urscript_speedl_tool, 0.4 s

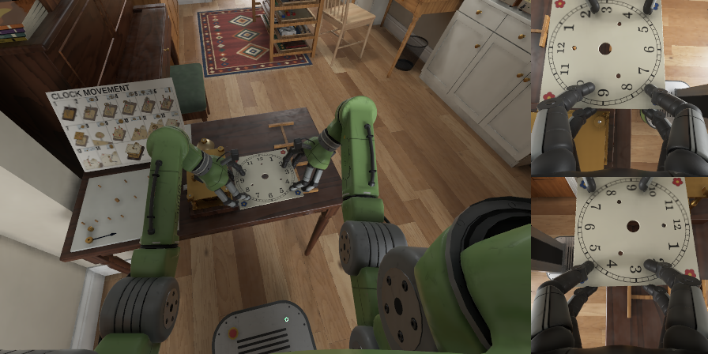R 86 583 403, -50 86 -12, -23 0 97, 69, tips 18 -43 147, 18 42 147, -18 43 147, -18 -43 147. L -78 584 364, 51 85 11, 22 0 -97, 69, tips 18 42 147, 18 -43 146, -18 -42 146, -18 43 147. Base. Camera 750, 0 82 57, 100 0 0

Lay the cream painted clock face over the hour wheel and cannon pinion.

speedl(in_tool([0.021, 0.151, 0.015, 0.00, 0.01, 0.01]), a=5) # right
rq_move(115) # right
set_thumb([0.000, 0.000, 0.000]) # right
set_index([0.000, 0.000, 0.000]) # right
set_middle([0.000, 0.000, 0.000]) # right
set_ring([0.000, -0.002, -0.003]) # right
speedl(in_tool([-0.021, -0.155, -0.011, -0.01, 0.01, 0.01]), a=5) # left
rq_move(114) # left
set_thumb([0.000, 0.003, -0.001]) # left
set_index([0.000, 0.000, 0.000]) # left
set_middle([0.000, 0.000, 0.003]) # left
set_ring([0.000, 0.000, 0.000]) # left
set_base([0.000, 0.000, 0.000])
